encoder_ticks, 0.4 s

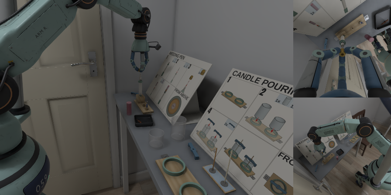R joints -52 37 63 -7 74 -167, 376 474 1013, 0 1 -100, -76 -65 0, 13, tips 0 -14 145, 13 8 145, -13 7 145. Torso joints 235. Base. Camera 336 -452 1230, 7 92 -38, 100 -7 1
1461,2468,2770,1963,2885,149,13,0,-14,145,13,8,145,-13,7,145,235,0,0,2048

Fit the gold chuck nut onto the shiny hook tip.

1462,2472,2784,1962,2867,150,0,0,-4,141,1,0,138,0,0,138,235,0,0,2048
